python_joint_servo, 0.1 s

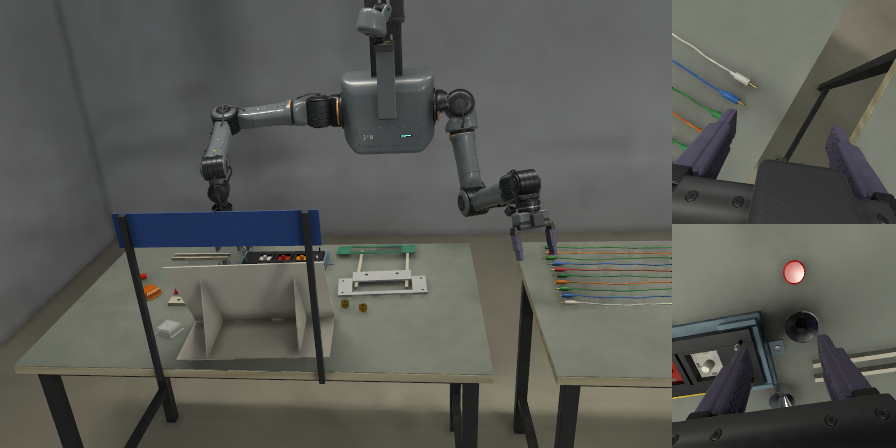R joints 95 88 -113 99 -72 -2 -79, 351 -553 85, -1 1 -100, 0 -100 -1, 66. L joints 19 6 20 105 -4 -99 3, 553 434 150, 39 14 -91, 34 -94 0, 94. Torso joints 428. Base. Camera 2129 104 958, -90 -14 -40, -12 99 -7
right.servo_j([1.657, 1.528, -1.980, 1.733, -1.255, -0.040, -1.376])
right.gripper.move(0.066)
left.servo_j([0.328, 0.103, 0.357, 1.826, -0.074, -1.735, 0.046])
left.gripper.move(0.094)
torso.move(0.428)
base.move(0.000, 0.000, 0.000)

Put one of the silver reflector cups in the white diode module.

right.servo_j([1.618, 1.508, -1.992, 1.641, -1.201, -0.021, -1.446])
left.servo_j([0.328, 0.104, 0.357, 1.826, -0.074, -1.736, 0.046])
